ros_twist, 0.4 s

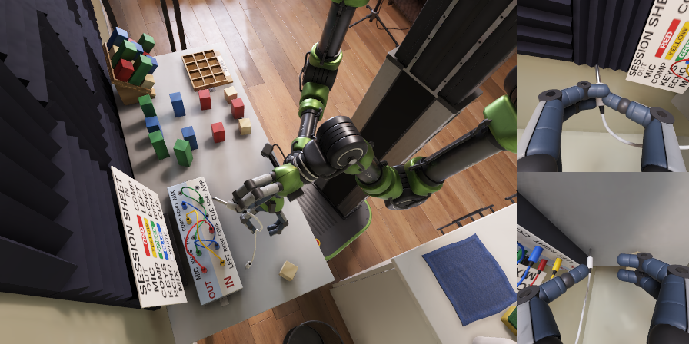R 477 32 859, 45 42 -79, -83 53 -19, 36, tips 0 -27 130, 12 26 130, -12 26 131. L 568 16 1202, 99 -14 -7, -8 -6 -99, 0, tips 0 8 128, 12 -1 127, -12 -14 132. Base. Camera 679 177 1747, -32 -32 -89, -80 60 7

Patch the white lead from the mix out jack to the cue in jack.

right_twist: {linear: {x: 0.053, y: 0.024, z: -0.025}, angular: {x: -0.03, y: -0.21, z: 0.01}}
right_gripper: {position: 0.036}
right_thumb: {thumb_x: 0.000, thumb_y: 0.000, thumb_z: 0.000}
right_index: {index_x: 0.000, index_y: 0.000, index_z: 0.000}
right_middle: {middle_x: 0.000, middle_y: 0.000, middle_z: 0.000}
left_twist: {linear: {x: 0.000, y: 0.000, z: 0.000}, angular: {x: 0.00, y: 0.00, z: 0.00}}
left_gripper: {position: 0.000}
left_thumb: {thumb_x: 0.000, thumb_y: 0.000, thumb_z: 0.000}
left_index: {index_x: 0.000, index_y: 0.000, index_z: 0.000}
left_middle: {middle_x: 0.000, middle_y: 0.000, middle_z: 0.000}
cmd_vel: {linear: {x: 0.000, y: 0.000}, angular: {z: 0.000}}
